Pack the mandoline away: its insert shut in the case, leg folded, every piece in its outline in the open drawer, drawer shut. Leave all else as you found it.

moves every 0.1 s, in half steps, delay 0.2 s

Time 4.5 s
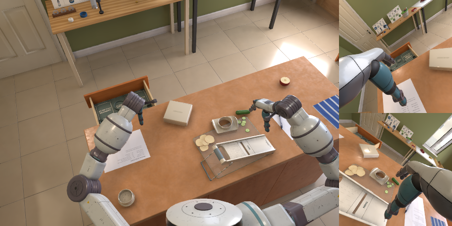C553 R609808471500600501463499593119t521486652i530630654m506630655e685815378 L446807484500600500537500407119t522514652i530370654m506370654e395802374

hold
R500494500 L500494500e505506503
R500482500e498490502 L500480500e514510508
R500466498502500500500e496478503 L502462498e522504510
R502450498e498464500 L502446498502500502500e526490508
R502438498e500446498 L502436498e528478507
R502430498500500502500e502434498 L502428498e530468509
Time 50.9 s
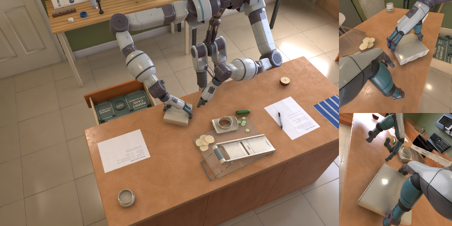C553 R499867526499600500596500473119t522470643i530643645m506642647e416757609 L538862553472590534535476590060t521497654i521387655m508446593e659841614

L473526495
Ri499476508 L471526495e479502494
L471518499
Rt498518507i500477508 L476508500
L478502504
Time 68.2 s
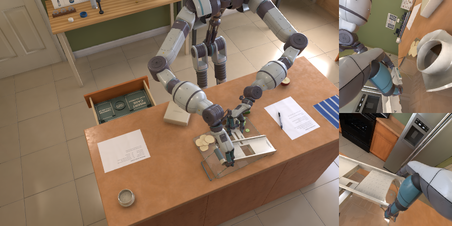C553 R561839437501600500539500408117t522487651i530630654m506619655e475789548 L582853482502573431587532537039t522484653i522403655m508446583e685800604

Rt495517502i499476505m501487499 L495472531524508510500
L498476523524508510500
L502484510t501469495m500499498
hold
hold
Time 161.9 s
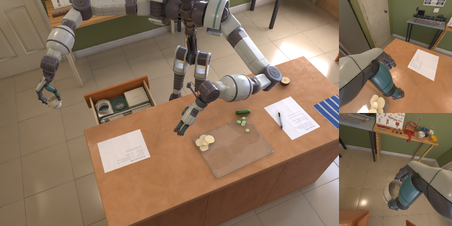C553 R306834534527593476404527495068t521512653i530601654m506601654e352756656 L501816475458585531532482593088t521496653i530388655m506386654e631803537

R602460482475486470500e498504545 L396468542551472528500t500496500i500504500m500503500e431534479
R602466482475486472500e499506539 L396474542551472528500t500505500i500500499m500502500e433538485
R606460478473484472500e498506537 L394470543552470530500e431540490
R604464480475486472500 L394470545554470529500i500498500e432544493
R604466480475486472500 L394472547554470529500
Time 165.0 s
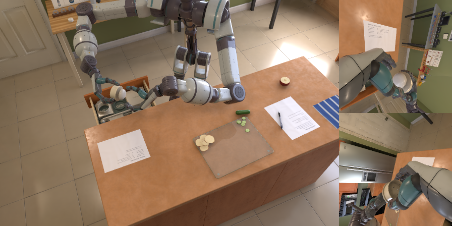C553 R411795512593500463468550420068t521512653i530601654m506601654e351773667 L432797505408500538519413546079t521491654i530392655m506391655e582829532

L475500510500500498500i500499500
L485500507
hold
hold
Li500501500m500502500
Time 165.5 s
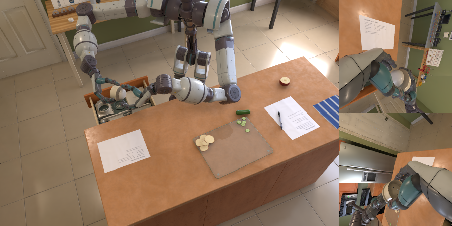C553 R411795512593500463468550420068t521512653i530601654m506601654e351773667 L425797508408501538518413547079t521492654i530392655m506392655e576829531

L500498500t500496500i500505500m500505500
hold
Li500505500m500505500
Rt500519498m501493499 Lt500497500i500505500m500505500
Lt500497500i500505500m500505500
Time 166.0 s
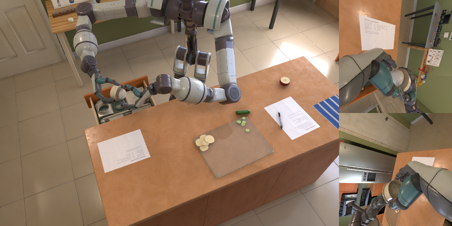C553 R411795512593500463468550420068t521512653i530601654m506601654e351773667 L425797508408501538518413547073t521489654i530395655m506396655e576829531

Lt500497500i500505500m500505500
Lt500496500i500505500m500505500
Lt500496500i500505500m500505500
Lt500496500i500505500m500505500
Lt500496500i500505500m500505500
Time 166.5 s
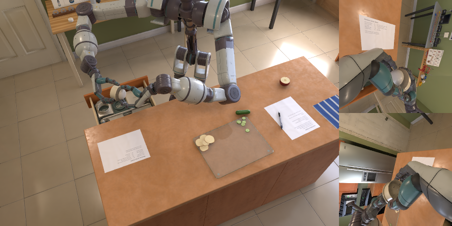C553 R411795512593500463468550420069t520512653i530601654m506601654e351773667 L425797508408501538518413547062t521485654i530402655m506403655e576829531

Lt500501500i500501500m500505500
Lt500496499i500502499m500501499
Lt501489499i500506499m500502499
Lt501481497i500510498m500504498
Lt501481498i500511499m500505499
Lt501481497i500513498m500507498
hold
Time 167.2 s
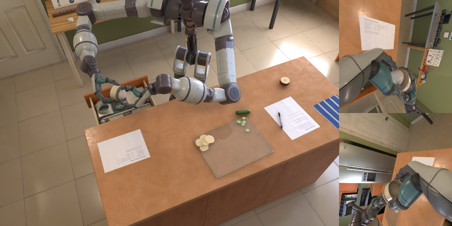C553 R411795512593500463468550420069t520512653i530601654m506601654e351773667 L425797508408501538518413547053t521481653i530407655m506408654e576829531

hold
Rt501510500i499494500m500496500 Lm500507499
Rt500499500i500499500m500499500
Ri500501500m500501500
hold
Rt500500499i500501500m500501500
Rt500499500i500501500m500501500
Rt500495500i500505500m500505500
Rt501492501i500509500m500510500
Rt501491501i500511500m500511500
Rt501493500i500509500m500509500
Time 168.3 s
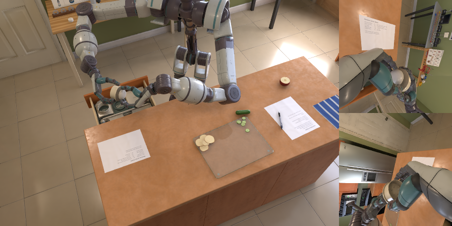C553 R411795512593500463468550420078t520508653i530606655m506606655e351773667 L425798508408501538518413547053t521481653i530407654m506408655e576829531

hold
hold
R489500504
R470500513e499498516
R447500519e499498527 L511502496
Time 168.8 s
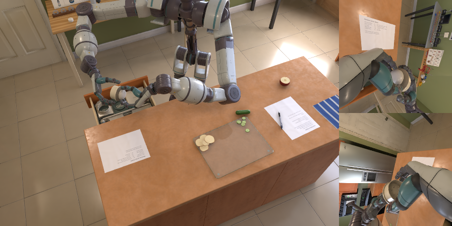C553 R411795512593500463468550420097t521499653i530617655m506617655e351773667 L425798508408501538518413547053t521481653i530407655m506408655e576829531

R433498522e499502531 L531504491498502500500e533496500
R420500520e500504526 L531514501486512502500
R411498511e501504516 L508536523472528501500
R401502501e500506502 L478558548462540501500
R387500493e500508490 L460564560456544502500
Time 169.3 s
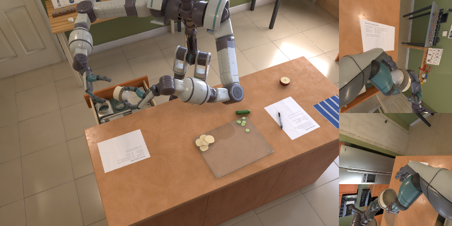C553 R396795517593501463467550420097t521499653i530617655m506617655e351773673 L430799509410503543521417551053t521481653i530407654m506408655e581829531

R389502491e501508482 L454562565452544502500
R399502491e500506478 L455562567452546502500
R424498493 L459560566452546502500
R446498495 L459564568454546502500
R469498495 L457560568452544502500
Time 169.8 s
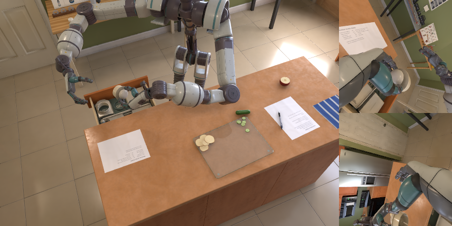C553 R370795516593500463468550420097t521499653i530617655m506617655e351775671 L421816525432525569546441567053t521481653i530407655m506408655e576831532

R486500498 L455558571452544502500
L455560571451544500500
L455560571453546500500
R500498500 L456560573454546502500
L456560575452546502500
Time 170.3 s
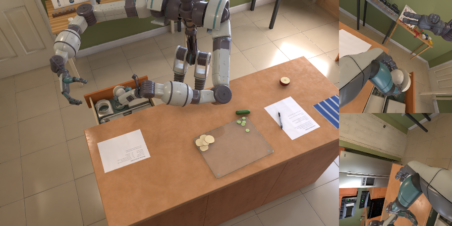C553 R364795515593500463468550420097t521499653i530617655m506617655e351776668 L411833543460555573572470562053t521481653i530407655m506408655e564832532

L458562574452544502500e441484500
L456560577452544502500
L458560576454544502500
L459564578453546500500
L459564578451546500500
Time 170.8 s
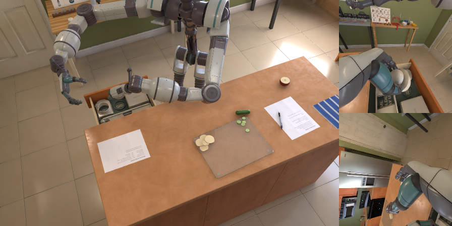C553 R364795515593500463468550420097t521499653i530617655m506617655e351775668 L401850561485582555593493536053t521481653i530407655m506408655e548829532

L457562578452544502500
L459564578452544502500
L461562578454544502500e426480517
L467560569460538501500
L478562550470528501500
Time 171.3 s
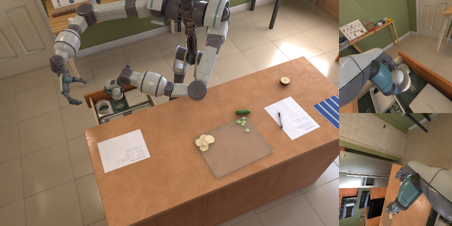C553 R364795515593500463468550420097t521499653i530617655m506617655e351776668 L392867579500598519600501498053t521481653i530407655m506408655e530826536

L487560529482518501500
L494558513492508501500
L498554502
L502550502
L500534500
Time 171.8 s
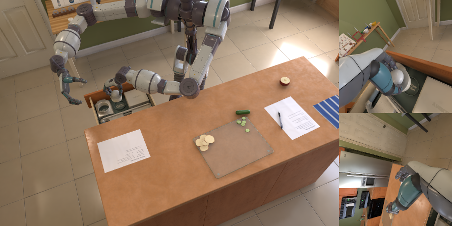C553 R364795515593500463468550420097t521499653i530617655m506617655e351776668 L387883588501600500598499479053t521481653i530407654m506408655e519826541

L500516502
hold
hold
hold
hold
hold
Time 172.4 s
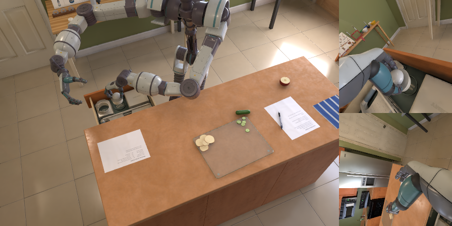C553 R364795515593500463468550420097t521499653i530617655m506617655e351776668 L387889588501600500598499480053t521481653i530407655m506408655e520829543

hold
hold
R500500498
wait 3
L500514502
L501530504e501508504
L503542504e501512508
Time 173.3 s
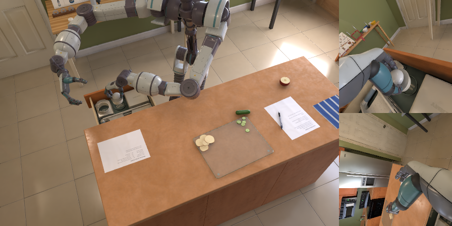C553 R364795515593500463468550420097t521499653i530617655m506617655e351776668 L387889588501600500598499480053t521481653i530407655m506408655e520829543

L502540502
L503536504
L501534506
L501530504
L500526502
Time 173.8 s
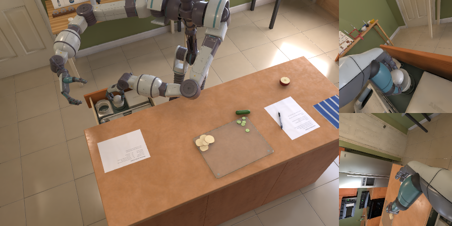C553 R364795515593500463468550420097t521499653i530617655m506617655e351776668 L388898589501600500598499480053t521481653i530407655m506408655e520833546

L500522500
L500518500
L502512500
hold
hold
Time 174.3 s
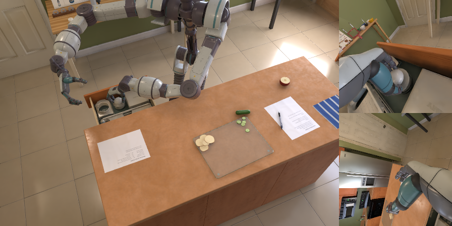C553 R364795515593500463468550420097t521499653i530617655m506617655e351776668 L388904589501600500598499480053t521481653i530407655m506408655e520836548

hold
Lt501491499i499506499m500504499
Lt500501500i500501500m500501500
Li500499500m500499500
hold
Lt500499500i500499500m500498500
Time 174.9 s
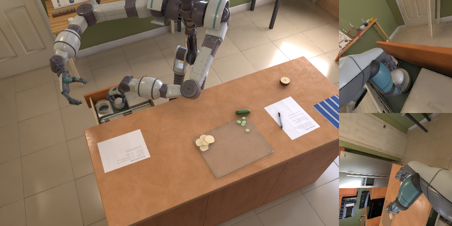C553 R364795515593500463468550420097t521499653i530617655m506617655e351776668 L388905589501600500598499480054t522482653i530407655m506408655e521836548

Lt500501500i500499500m500498500
Lt500504500i500494500m500495500
Lt500508500i500491500m500490500
Li500490500m500489500
Lt500504500
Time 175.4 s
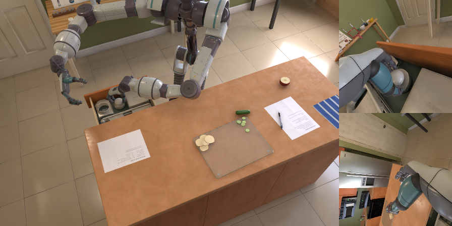C553 R364795515593500463468550420097t521499653i530617655m506617655e351776668 L388905589501600500598499480062t521485653i530402655m506404655e521836548

Lt500501500
Lt500499500
R494494515500506500500t500505500i500496500m500497500 L498490500
R484484539502516502500t500507500i500493500m500493500 L498472500
R469470570505528503500i500490500m500490500 L500450500
R460458598505538503500t500506500i500495500m500495500 L500430502e496466476
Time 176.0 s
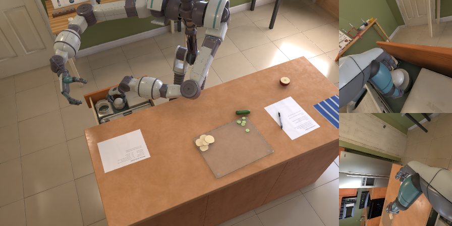C553 R364795515592500462467550420096t521500653i530616655m506616655e351775669 L388904589501600500598499480075t521490653i530394655m506394655e521836548

R457454615507544505500t500505500i500496500m500495500 L507416495
R456450619507546505500t500506500i500497500m500499499 L521408482498496500500
R461456604507542505500t500501500i500499500m500499500 L537426467498492500500
R469466578507532503500t500501500i500499500m500499500 L546452460500490500500
R476472559505526503500 L547472455500488500500
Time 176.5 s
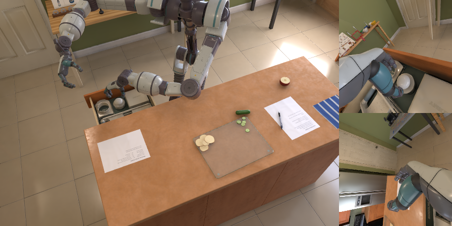C553 R353785538575506434442552438077t521509653i530606655m506607655e355767702 L389887588500600499598500480075t521490653i530394655m506394655e522828542

R477478553504522501500 L547480455500488500500
R473472566505528503500 L556476448500486502500
R465460589507536503500e543484586 L574470434498484502500e587486465
R458452611509546505500e555482598 L592464423498480502500e603482462
R457452617509550505500e559482597 L598458418498478502500e608480467
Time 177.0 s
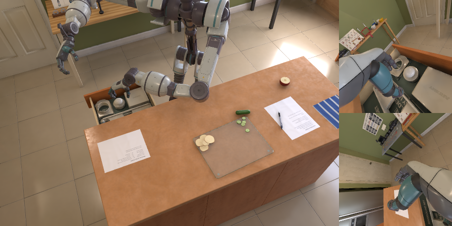C553 R345778555555510417427553457075t521510653i530606655m506606655e362763724 L401878576499600499600501491075t521490653i530394655m506394655e536827535

R462470600509550503500e552484576 L589466428500480502500e598486477
R468488574508546499500e537492550 L567474440500484502500e576486483
R473506553508542497500e524500530 L551482453500488500500e559488488
R472510548506540497500 L543484456500490500500
R475526545505546495500 L552476448498488500500
